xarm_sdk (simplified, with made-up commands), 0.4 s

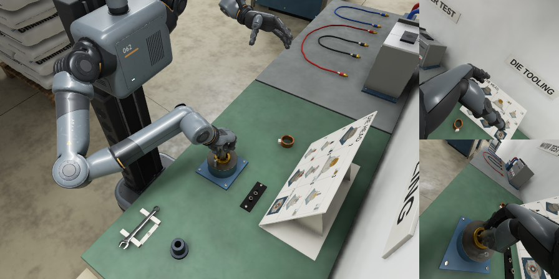R 453 -32 103, 1 -1 -100, 29 96 -1, 15, tips 16 33 123, 25 64 124, 6 66 124, -13 40 63. L 467 229 405, 61 -75 -27, -78 -62 -3, 96, tips 17 13 122, 29 -106 123, 6 -107 125, -18 -107 121. Base. Camera 812 -577 918, -39 52 -76, 82 57 -3
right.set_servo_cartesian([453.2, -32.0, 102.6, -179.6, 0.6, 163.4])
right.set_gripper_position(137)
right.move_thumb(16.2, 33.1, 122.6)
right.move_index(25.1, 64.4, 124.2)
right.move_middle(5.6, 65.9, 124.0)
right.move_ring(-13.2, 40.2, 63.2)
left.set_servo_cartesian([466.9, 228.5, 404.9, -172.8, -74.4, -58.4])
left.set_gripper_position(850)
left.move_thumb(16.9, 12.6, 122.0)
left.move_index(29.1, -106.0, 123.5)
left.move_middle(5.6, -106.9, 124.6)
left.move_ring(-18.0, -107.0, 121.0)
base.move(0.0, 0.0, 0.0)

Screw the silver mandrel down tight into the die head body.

right.set_servo_cartesian([454.0, -27.7, 103.3, -180.4, 0.4, 113.0])
right.set_gripper_position(3)
right.move_thumb(21.4, 66.0, 106.7)
right.move_index(23.2, 46.3, 117.2)
right.move_middle(5.6, 49.0, 116.2)
right.move_ring(-13.2, 40.2, 58.1)
left.set_servo_cartesian([467.2, 228.6, 404.8, -172.8, -74.4, -58.4])
